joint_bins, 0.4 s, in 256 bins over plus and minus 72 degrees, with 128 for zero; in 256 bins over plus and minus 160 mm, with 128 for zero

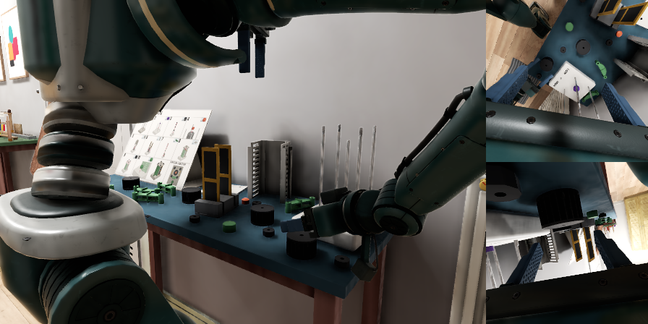R joints 52 80 -108 115 -1 28 -143, 284 -192 66, 21 89 -41, -97 22 -1, 77. L joints 107 6 -77 108 -70 98 -134, 284 -51 359, 1 0 -100, 87 50 0, 110. Torso joints 397. Base. Camera -184 -521 285, 67 72 -18, 73 -68 0

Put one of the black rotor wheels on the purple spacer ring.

126 121 123 119 140 130 114 183 128 128 128 128 128 128 128 255 128 128 128 128
